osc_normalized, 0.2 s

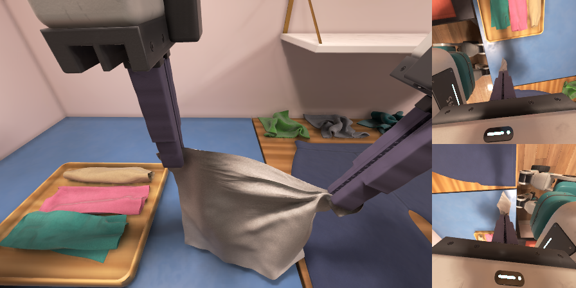R 312 -120 235, 3 31 -95, -100 9 0, 3. L 317 87 268, 7 -2 -100, 99 12 7, 2. Base. Head 8 36. Camera 157 12 407, 80 11 -59, 14 -99 0

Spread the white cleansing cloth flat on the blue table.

[0.000, 0.000, 0.000, 0.000, 0.000, 0.000, 0.95, 0.000, 0.000, 0.000, 0.000, 0.000, 0.000, 0.95, 0.000, 0.000, 0.000, 0.000, 0.000]
